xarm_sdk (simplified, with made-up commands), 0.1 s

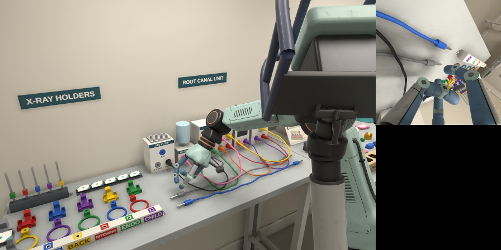R 467 260 53, 0 60 -80, 0 80 60, 31, tips 0 28 102, 18 11 147, -18 10 146. Base. Camera -197 583 553, 83 -44 -36, -47 -88 -2
arm.set_servo_cartesian([467.3, 259.8, 53.0, 142.8, 0.1, -179.8])
arm.set_gripper_position(184)
arm.move_thumb(0.0, 28.1, 102.4)
arm.move_index(18.3, 10.8, 146.8)
arm.move_middle(-18.3, 10.1, 146.4)
base.move(0.0, 0.0, 0.0)

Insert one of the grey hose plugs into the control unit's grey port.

arm.set_servo_cartesian([467.6, 255.6, 45.0, 142.8, 0.1, -179.8])
arm.move_thumb(0.0, 28.8, 102.0)
arm.move_index(18.4, 10.3, 146.8)
arm.move_middle(-18.8, 9.5, 146.3)
